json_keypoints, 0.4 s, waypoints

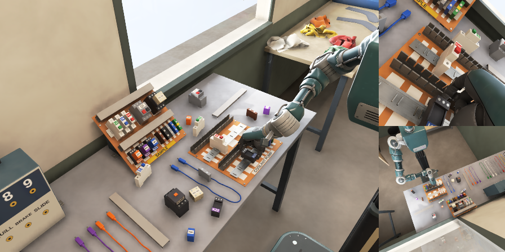R 377 32 46, 0 0 -100, 100 2 0, 34, tips 15 14 124, 15 81 125, 6 45 62, -10 43 56, -22 42 51. Base. Camera 10 781 883, 51 -56 -65, -76 -65 -3
{"arm": {"points": [377.3, 32.1, 165.8, 349.5, 31.3, 45.9, 404.0, 32.3, 45.7], "thumb": [14.8, 13.6, 124.5], "index": [15.2, 80.9, 125.3], "middle": [6.3, 45.2, 62.3], "ring": [-10.0, 43.3, 55.7], "little": [-21.8, 41.7, 51.0]}, "base": [0.0, 0.0, 0.000]}

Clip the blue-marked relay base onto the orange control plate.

{"arm": {"points": [378.8, 31.8, 162.6, 358.3, 30.8, 42.7, 397.8, 31.2, 42.5], "thumb": [15.8, 33.6, 121.5], "index": [16.6, 62.8, 122.9], "middle": [6.3, 44.5, 63.2], "ring": [-10.4, 42.7, 55.8], "little": [-21.3, 41.4, 51.4]}, "base": [-0.2, 0.0, 0.000]}
